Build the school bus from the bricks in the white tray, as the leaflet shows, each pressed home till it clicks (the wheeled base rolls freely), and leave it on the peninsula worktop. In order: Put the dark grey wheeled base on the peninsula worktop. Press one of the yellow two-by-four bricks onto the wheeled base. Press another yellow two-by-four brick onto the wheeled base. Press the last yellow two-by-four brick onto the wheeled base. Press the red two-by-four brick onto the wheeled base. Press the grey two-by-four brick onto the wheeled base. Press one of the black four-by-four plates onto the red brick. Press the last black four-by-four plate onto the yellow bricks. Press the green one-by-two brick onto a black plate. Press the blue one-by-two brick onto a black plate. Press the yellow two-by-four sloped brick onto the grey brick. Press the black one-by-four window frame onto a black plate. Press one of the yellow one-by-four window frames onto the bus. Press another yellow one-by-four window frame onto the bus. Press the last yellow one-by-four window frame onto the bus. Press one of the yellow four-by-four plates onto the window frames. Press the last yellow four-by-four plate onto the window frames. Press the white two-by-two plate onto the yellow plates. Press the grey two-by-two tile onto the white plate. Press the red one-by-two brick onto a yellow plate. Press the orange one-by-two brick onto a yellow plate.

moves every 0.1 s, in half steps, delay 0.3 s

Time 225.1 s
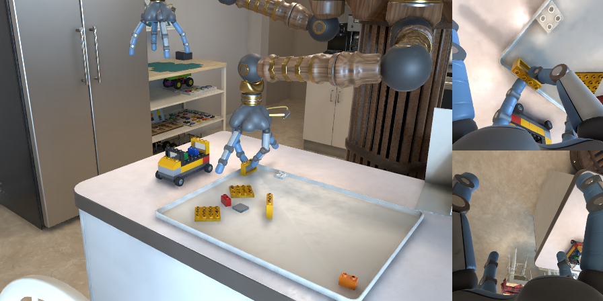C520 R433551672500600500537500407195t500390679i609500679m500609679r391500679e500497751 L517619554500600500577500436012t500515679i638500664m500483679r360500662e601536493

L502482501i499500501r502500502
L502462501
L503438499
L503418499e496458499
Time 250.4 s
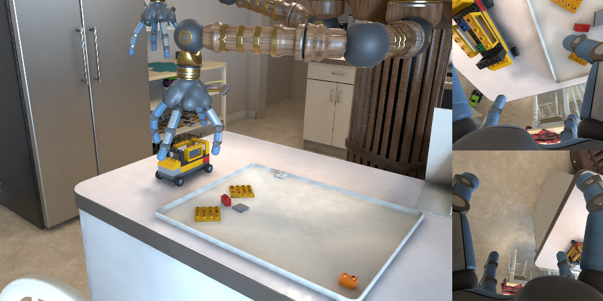C520 R433551672500600500537500407195t500390679i609500679m500609679r391500679e501497751 L471594522492600503595509470149t500588679i646500657m500419679r357500660e582525504

L517512411498474506500t500492500m500512500e515514491
L514526430498480506500t500492500m500512500e512524493
L507536464499488504500t500489500m500512500e498522499
L506552487t500488500m500506500
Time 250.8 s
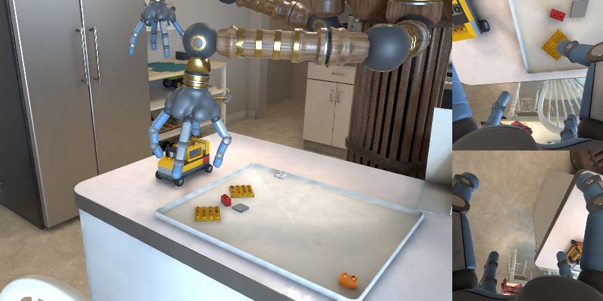C520 R433550672500600500537500407195t500390679i609500679m500609679r391500679e501496751 L475594496485599501599515496121t500576679i646500657m500435679r357500660e590527498

L502548501t500488500m500506500
L503538502497500501500t500487500
L503520502t500498499m500503499
L502504501t500491497i497500503m500515495r499500499
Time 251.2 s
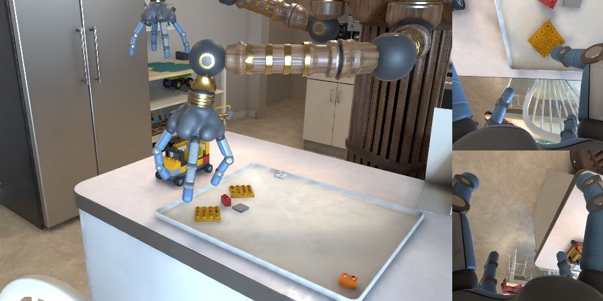C520 R433551672500600500537500407195t500390679i609500679m500609679r391500679e501497751 L476603486483599500598517506095t500563679i646500657m500448679r357500660e593532497

Lt500496500i501500500m500501500r497500497
hold
Lt500501500i501500499m500497501
L503498502t500499500m500497501r495500496
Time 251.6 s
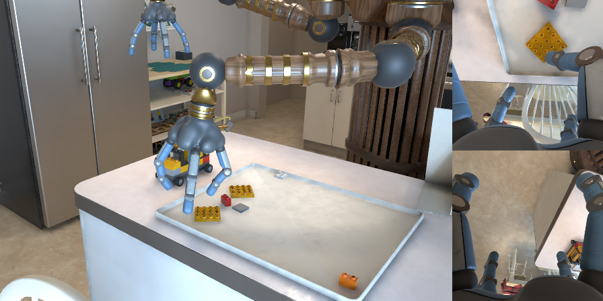C520 R433551672500600500537500407195t500390679i609500679m500609679r391500679e501497751 L476608485483598499598517506082t500554679i646500657m500452678r357500660e593535497

L502498504
Lr497500497
Lm500499500
hold
